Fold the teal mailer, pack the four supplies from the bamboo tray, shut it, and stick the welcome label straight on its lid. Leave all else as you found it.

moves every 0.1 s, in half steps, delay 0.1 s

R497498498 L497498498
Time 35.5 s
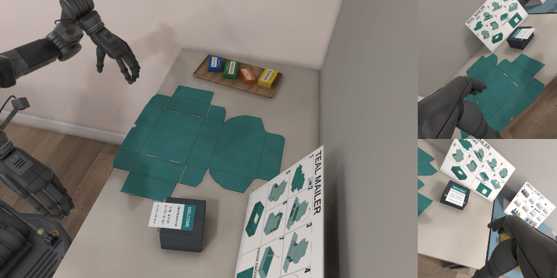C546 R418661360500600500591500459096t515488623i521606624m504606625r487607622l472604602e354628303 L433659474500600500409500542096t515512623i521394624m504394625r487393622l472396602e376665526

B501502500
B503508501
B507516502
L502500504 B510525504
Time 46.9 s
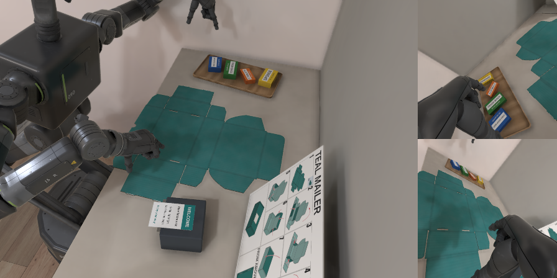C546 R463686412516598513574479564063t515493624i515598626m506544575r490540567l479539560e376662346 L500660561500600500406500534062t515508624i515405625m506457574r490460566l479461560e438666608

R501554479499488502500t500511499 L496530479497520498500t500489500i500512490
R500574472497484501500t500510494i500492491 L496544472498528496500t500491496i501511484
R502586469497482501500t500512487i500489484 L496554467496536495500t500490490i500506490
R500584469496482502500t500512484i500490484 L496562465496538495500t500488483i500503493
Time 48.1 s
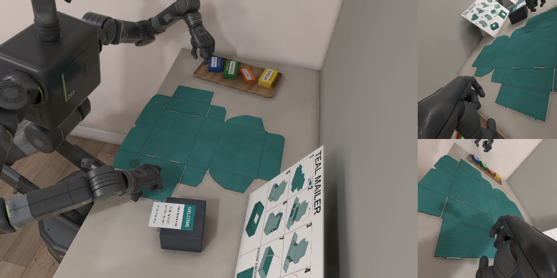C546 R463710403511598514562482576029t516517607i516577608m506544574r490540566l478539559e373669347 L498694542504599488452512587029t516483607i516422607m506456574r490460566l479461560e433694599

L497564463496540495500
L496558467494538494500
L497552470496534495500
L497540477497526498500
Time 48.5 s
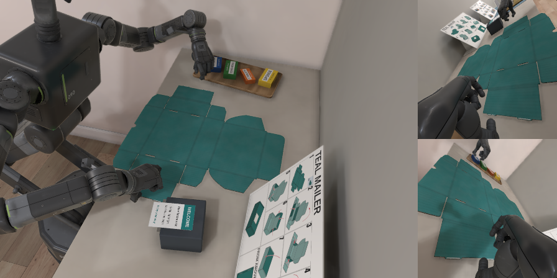C546 R463710403511598514562482576030t516516607i516577608m506544575r490540566l478539559e373669347 L498705535504599484476516596030t516484607i516422607m506456574r490460566l479461560e433699596

L499528483498518499500
L499516490498510499500
hold
hold
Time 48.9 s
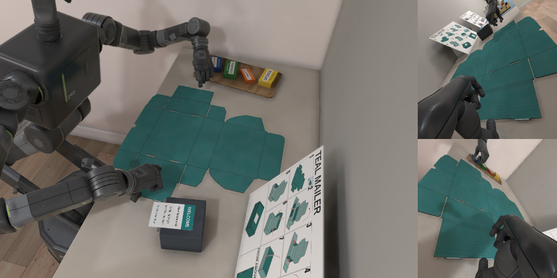C546 R463710403511598514562482576030t516516607i516577608m506544575r490540566l478539559e373669347 L498710533503598483484517597030t516484607i516422607m506456574r490460566l479461560e434701594

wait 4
L497496501
hold
hold
hold
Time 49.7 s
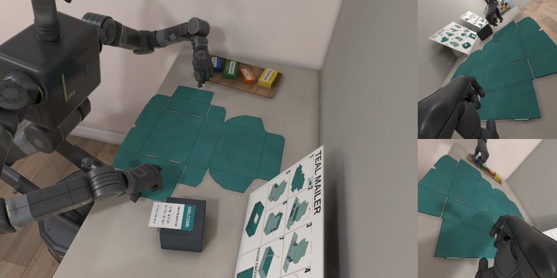C546 R463710403511598514562482576030t516516607i516577608m506544575r490540566l478539559e373669347 L497709533503598483484517597030t516484607i516422607m506456574r490460566l479461560e434701594

R501508503 L501508498
R501516503 L502518497
R501530505 L503532495
R504534505 L503536495
R503532507500498500500 L500534496
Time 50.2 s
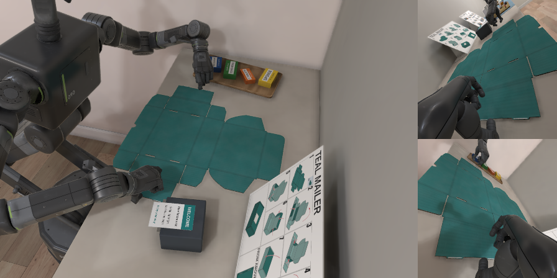C546 R464714404511598514562482576030t516516607i516577608m506544575r490540566l478539559e374671348 L498714532503599483484517597030t516484607i516422607m506456574r490460566l479461560e433703593

R501524505 L499524495
R501514510 L496514491
R502506513 L497506486
R504506516 L496506484500502500500
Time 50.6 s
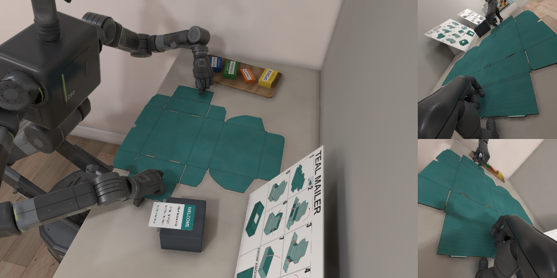C546 R464718405511598513561483577030t516516607i516577608m506544575r490540566l478539559e376673348 L498718531503599483484517597029t515484607i516422607m506456574r490460566l479461560e432704593

R503506514 L498504485
R502502513500500500500 L496502488t501500500
R503496511499500502500 L497496489500500500500
R503486511497500501500t502503499 L497488489503500499500
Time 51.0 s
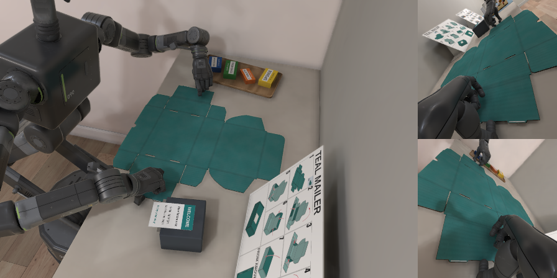C546 R464718406511599512562484577032t514514608i516577608m506544575r490540566l478539559e377673348 L497718530503599484485516598032t514486607i516422607m506456574r490460566l479461560e433704593

R503476511495500501500 L497476489507500497500t503497499
R502466515492500502500 L495466485509500496500
R504462521489500503500t503505498 L492462481509498496500t504495498
R504462528489500503500t503506497 L491464476511498497500
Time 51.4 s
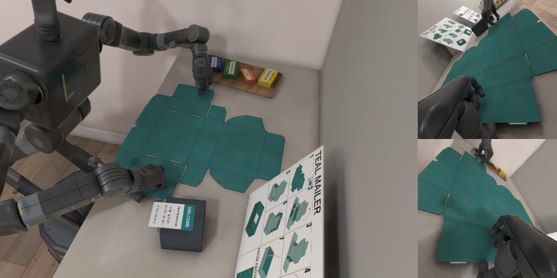C546 R465714407509599507562489578033t514513608i516577608m506544575r490540566l478539559e380671348 L497713529505599490485511598033t514487608i516422607m506456574r490460566l479461560e436700594

R506464534489502503500 L491466469511500497500t505494497
R509468540489502503500t504507496 L489468461511500497500t505493497
R511474548492500502500 L487474455508500498500t505493496
R512486554496500502500t505507497e552498510 L484484449504500500500t505493496
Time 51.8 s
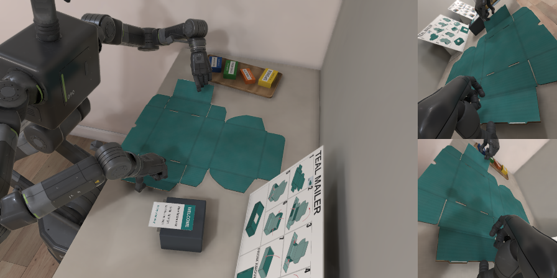C546 R466706411507600498562497578031t514515607i516577608m506544575r490540566l478539559e387670349 L496706525508600498486503599032t514486608i516422607m506456574r490460566l479461560e443695594

R512498554499500502500 L487498448t506494497
R513510545t504503498 L489508452
R510518534 L492516463
R506520517t503496501 Lt504504501
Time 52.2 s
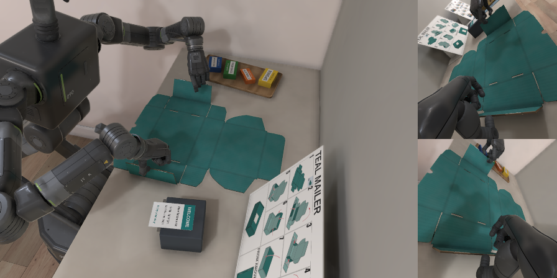C546 R468702419507600496562499579022t517523603i516577608m506544575r490540566l478539559e395669351 L494702517508600500486501599022t517476603i516422607m506456574r490460566l479461560e449694591

Rt502494502 L499520490t503506502
Rt501492503 L500520496t503508503
Rt501490504 Lt502510504
Rt501489504 Lt502511504
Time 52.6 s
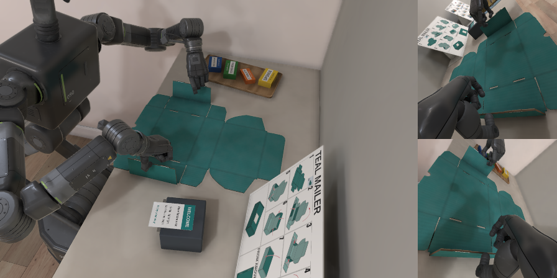C546 R468702421507600496562499578023t517523604i516577608m506544575r490540566l478539559e396670351 L494702515508600500485502599022t517476603i516422607m506456574r490460566l479461560e449695590

Rt501490503 Lt502512504
Rt502491502 Lt503511503
R497528493 L502528504t504510502
R496530484 L503530514
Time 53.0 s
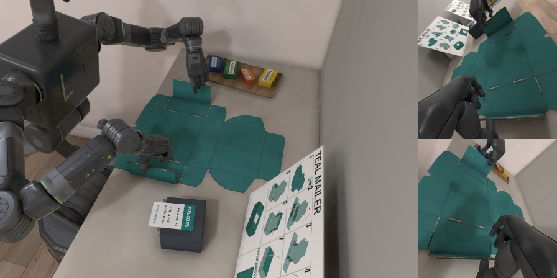C546 R468701420507600495562499578031t514515607i516577608m506544575r490540566l478539559e396669351 L494701516509600500485501599031t514485607i516422607m506456574r490460566l479461560e450694590

R490532466504500500500 L508532530496500502500
R488530453510502499500t505498500 L512528542492498502500t507501500
R497518447516504496500t505501500 L524514545484496504500t508498499
R511500446520508493500t505502499 L535496542479492504500t507496499
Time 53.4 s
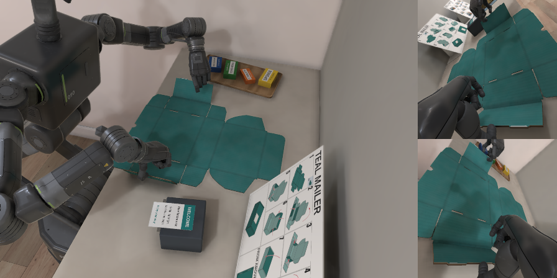C546 R467704413506600498562498578035t515511608i516577608m506544575r490540566l478539559e388670349 L496705522507600499485502599037t516491609i516422607m506456574r490460566l479461560e444695594

R533480461521510492500t502503499 L553478525477490503500t500495499
R552472487520510493500t498504499 L562472505479490504500t496495499
R569478525515506495500t497503499 L571480479485492502500
R578488553 L570492465
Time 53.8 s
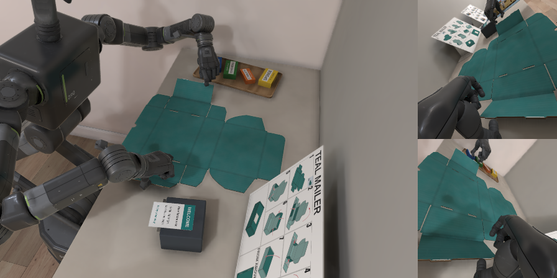C546 R474701408510599511566485573031t518515607i516577608m506544575r490540566l478539559e389671350 L507701526504599485479516597031t518485607i516422607m506456574r490460566l479461560e448695591

R580496573 L568500452497498501500
R582496582501502498500e603508543 L566500449
R579498582e598504550 L564502447
R580498585e597502556 L563502449
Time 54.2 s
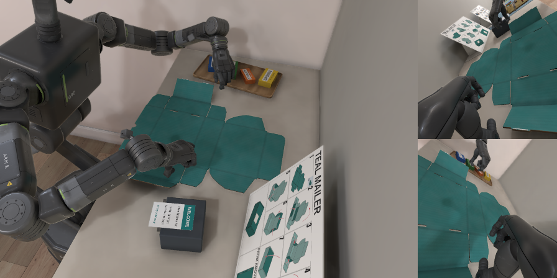C546 R491700422511599513567483572030t516516607i516577608m506544575r490540566l478539559e409673358 L520701516503598483478517596030t516484607i516422607m506456574r490460566l479461560e460695581

R578504584 L562504451
R576510583 L558510453
R576516583 L556514454
R576520583 L552520456
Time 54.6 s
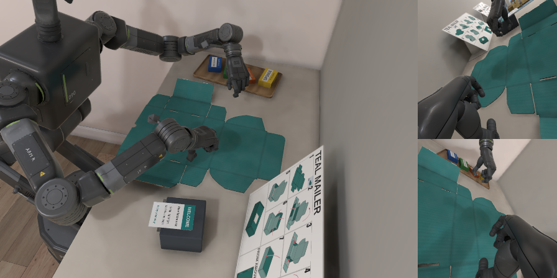C546 R506701438511599513567483572030t516516607i516577608m506544575r490540566l478539559e426674371 L533703507503598483478517596030t516484607i516422607m506456574r490460566l479461560e469694569

R574524582 L549520457
R573526584 L548522459
R569526579e559498592 L547520461
R565526574e552494592 L543520463
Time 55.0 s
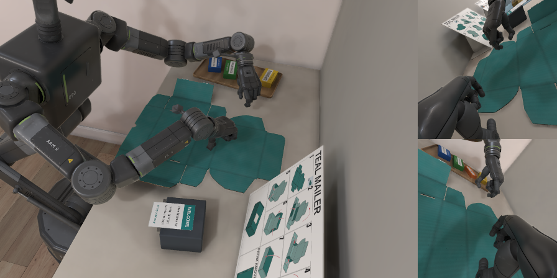C546 R521706454511599513567483572030t516516607i516577608m506544575r490540566l478539559e440675388 L543707499503598483478518596030t516484607i516422607m506456574r490460566l479461560e475693559

R552518557 L534514471
R534512537 L521510480501500498500
R516506516 L509504489
hold
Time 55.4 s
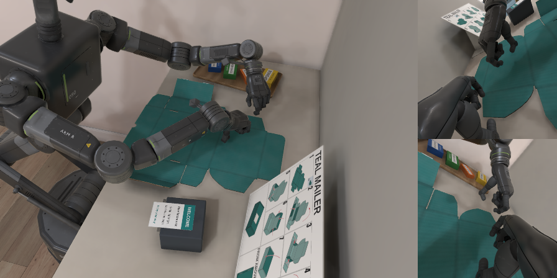C546 R531710465511599513567483572030t516516607i516577608m506544575r490540566l478539559e445674399 L549710494504598483478517596030t516484607i516422607m506456574r490460566l479461560e478691553

R498500499
hold
R498498499
R497500501 L498502499
R497508501 L498510499
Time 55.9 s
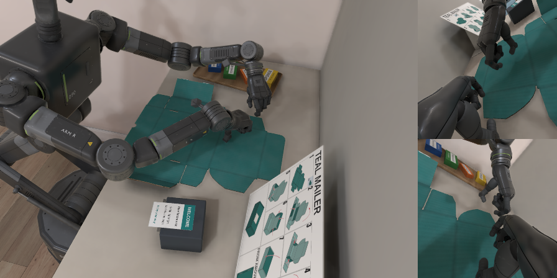C546 R531710465512599513567483572030t516516607i516577608m506544575r490540566l478539559e445674399 L549710494504598483478517596030t516484607i516422607m506456574r490460566l479461560e478691553

R497518501 L498520496
R500528500 L496530495
R500532500 L496534495
R498532499 L496530495
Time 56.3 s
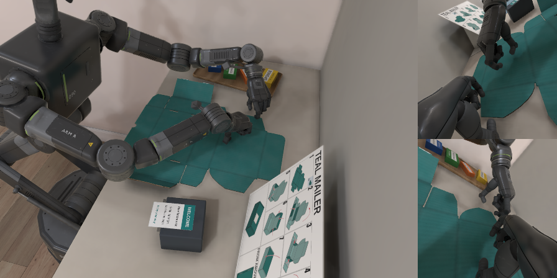C546 R532714465512599513567483572030t516516607i516577608m506544575r490540566l478539559e445677400 L549715493504598483478517596030t516484607i516422607m506456574r490460566l479461560e476693553

R497524498 L497518493
R497516498 L496508488
L493508484
L495508481
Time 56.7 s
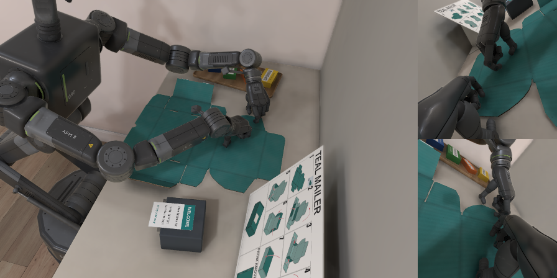C546 R531717466512598513567483572029t515517607i516577608m506544575r490540566l478539559e445678401 L549718492505598483478517596030t516484607i516422607m506456574r490460566l479461560e476694552

L496506484
L495504485
R498516499 L497500486503500499500
L497494486505500499500
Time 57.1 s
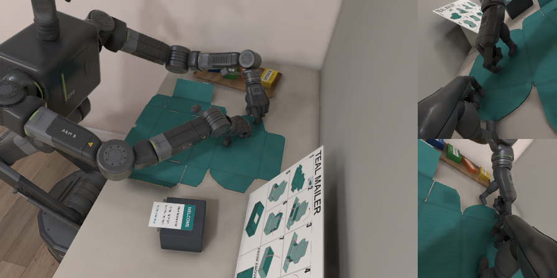C546 R531717466512599512567483572029t515516607i516577608m506544575r490540566l478539559e445678401 L548718491505599484478517596031t514485607i516422607m506456574r490460566l479461560e476694551

R498516499 L495484485509500496500t502498499
Rt501499501 L494474483514500497500
R498516499 L493466480516500496500t503496498
L493466473519500495500
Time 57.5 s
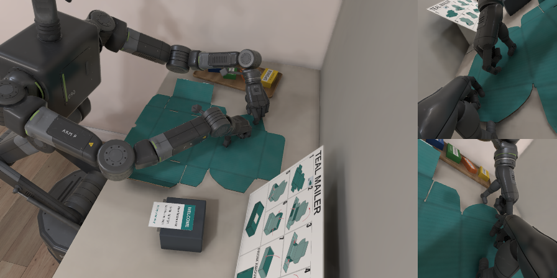C546 R532717466511599512567484572030t516516607i516577608m506544575r490540566l478539559e445678401 L548715490506599492478509597032t514486608i516422607m506456574r490460566l479461560e478691550

L491470469519500495500t504495497
L491476469516500496500
R498516499503498499500 L493486477
L496500488497500501500t505494496
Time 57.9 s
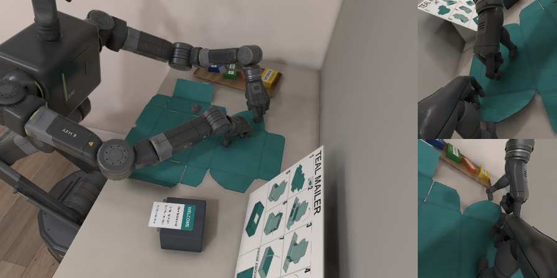C546 R532717466511599512567484572030t516516607i516577608m506544575r490540566l478539559e445678401 L548710488510599504478498598032t514486608i516422607m506456574r490460566l479461560e481687548

R498508499t501499500 L500510504489500503500
R498494499 L503514518486500503500
R498482499 L504510524489498503500
R497470498 L504500524493498500500
